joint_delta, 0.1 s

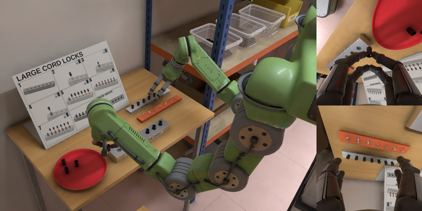R joints -1 -2 47 79 137 126 44, 592 -186 105, 39 2 -92, -6 100 0, 126, tips 18 -74 147, 18 74 147, -18 74 147, -18 -74 147. L joints 12 11 21 93 148 144 -20, 565 196 94, 27 -35 -89, 80 60 1, 8, tips 18 11 147, 18 -13 147, -18 -5 146, -18 6 146. Torso joints 675. Base. Camera -24 780 943, 42 -64 -64, -81 -58 4

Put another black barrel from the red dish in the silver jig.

R500500500500501500500500 L435474500540503483566492t500489495i500517492m500514493r500486493 B500500500
